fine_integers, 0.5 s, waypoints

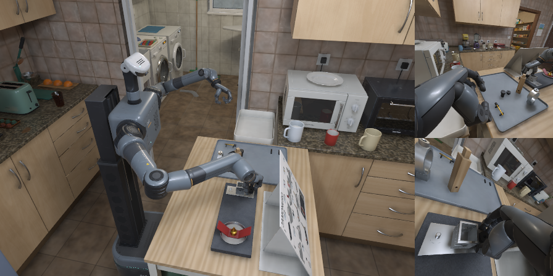R 635 -203 55, -1 0 -100, 56 83 0, 31, tips 17 23 124, 26 70 125, 6 70 125, -13 40 67. L 463 324 222, -1 -66 -75, -98 17 -13, 12, tips 17 -26 108, 26 -66 109, 6 -44 74, -13 -40 66. Base. Camera 551 -1178 1005, -10 82 -56, 99 12 0
63538,-20340,5486,-9119,-29979,18,3081,1731,2270,12352,2564,7032,12506,560,6970,12464,-1308,3999,6655,46323,32409,22217,16162,-20179,7458,1247,1745,-2612,10813,2571,-6612,10885,560,-4407,7445,-1313,-4040,6630,0,0,0

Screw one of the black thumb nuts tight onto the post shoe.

63754,-20504,5401,4727,-31028,47,2219,1634,2677,12328,2567,6556,12474,560,6474,12465,-1312,4001,6617,46359,32400,22205,16162,-20177,7455,1235,1738,-2622,10813,2534,-6622,10880,560,-4408,7456,-1330,-4000,6576,-6,0,0
